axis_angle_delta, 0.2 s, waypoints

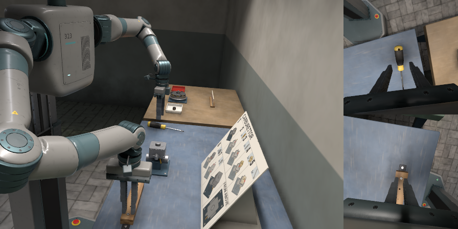R 438 -232 37, 0 0 -100, -98 -21 0, 16. L 302 460 77, 0 0 -100, -9 100 0, 56. Base. Camera 743 -910 660, -25 90 -37, 96 29 6

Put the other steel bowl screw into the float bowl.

right position: 0.0 0.0 -0.4; rotation: 0.67 -0.73 0.10 0.3
left position: -0.1 -0.1 0.0
base: -0.1 0.0 0.0
